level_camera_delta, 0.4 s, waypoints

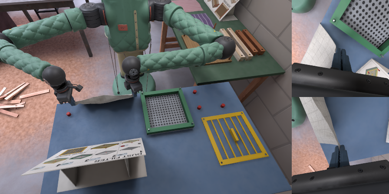R -392 711 431, 1 100 -5, 16 -5 -99, 2. L -61 707 486, 1 100 -6, 51 -6 -86, 2. Base. Camera 833, 0 83 55, 100 0 0

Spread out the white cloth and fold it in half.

R514560414488500499498 L514561414488480501498 B500500500
